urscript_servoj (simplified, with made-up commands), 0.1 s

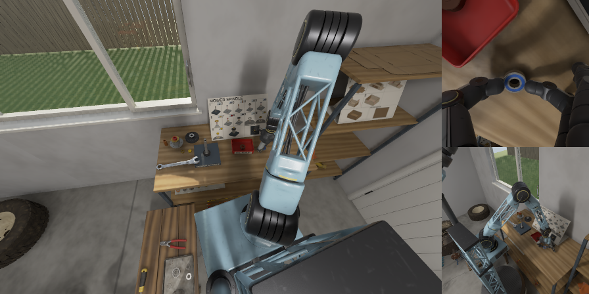R joints 36 38 1 122 -3 19 28, 500 -311 20, 1 0 -100, 49 -87 1, 31, tips 0 -29 158, 30 100 174, 0 25 160, -30 101 174. Torso joints 531. Camera 10 179 854, 57 -20 -80, -33 -94 0
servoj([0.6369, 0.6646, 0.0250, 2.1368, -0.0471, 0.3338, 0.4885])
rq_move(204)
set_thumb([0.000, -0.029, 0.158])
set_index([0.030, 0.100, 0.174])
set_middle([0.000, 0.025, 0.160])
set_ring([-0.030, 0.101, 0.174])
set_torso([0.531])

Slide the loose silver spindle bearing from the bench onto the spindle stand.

servoj([0.6377, 0.6494, 0.0257, 2.1378, -0.0459, 0.3480, 0.4872])
rq_move(229)
set_thumb([0.000, -0.023, 0.156])
set_index([0.030, 0.098, 0.175])
set_middle([0.000, 0.014, 0.156])
set_ring([-0.030, 0.098, 0.175])
